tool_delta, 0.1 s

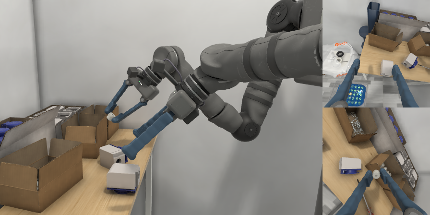R -149 241 908, -70 72 2, -64 -63 43, 23. L -52 227 624, -71 70 8, 10 0 99, 100. Camera 389, 1 23 97, 100 -2 0

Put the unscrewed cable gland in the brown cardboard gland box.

R484549527509493554492 L502495497500501500501
